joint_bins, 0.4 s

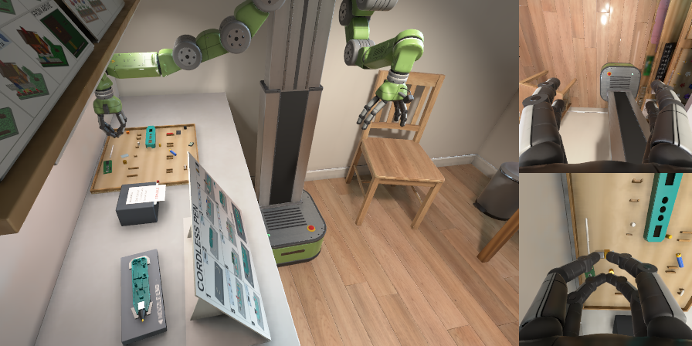R joints 93 37 21 29 146 106 -40, 46 -766 112, 0 0 -100, -5 100 0, 8, tips 19 -15 147, 18 9 147, -18 6 146, -18 -5 146. L joints -5 -58 92 84 110 159 -155, 347 171 250, 0 0 -100, 0 -100 0, 126, tips 18 74 147, 18 -74 147, -18 -74 147, -18 74 147. Torso joints 818. Base. Camera 1124 -476 734, -75 21 -63, 23 97 5

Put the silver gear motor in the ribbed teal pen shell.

128 127 131 127 127 130 127 0 128 128 128 128 128 128 128 128 128 128 128 128 128 126 133 125 130 126 130 255 128 128 128 128 128 128 128 128 128 128 128 128 127 128 128 128
